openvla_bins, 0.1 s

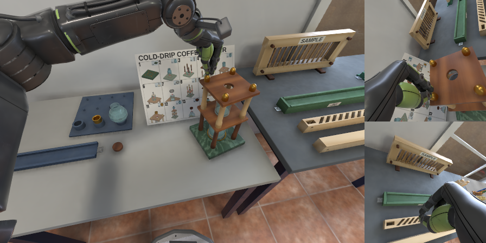R 490 -171 427, 0 67 75, 37 -70 62, 0, tips 14 41 123, 18 52 126, 7 44 68, -10 41 61, -22 40 55. L 80 -154 501, 6 62 79, -69 59 -42, 0, tips 15 -43 124, 24 -51 126, 6 -52 125, -10 -40 60, -21 -40 54. Base. Camera 1303, 0 -66 -75

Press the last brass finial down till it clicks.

128 128 128 128 128 128 0 128 128 128 128 128 128 128 128 128 128 128 128 128 128 128 128 130 130 128 128 128 0 128 128 128 129 127 128 128 128 128 128 128 128 128 128 128 128 128 128
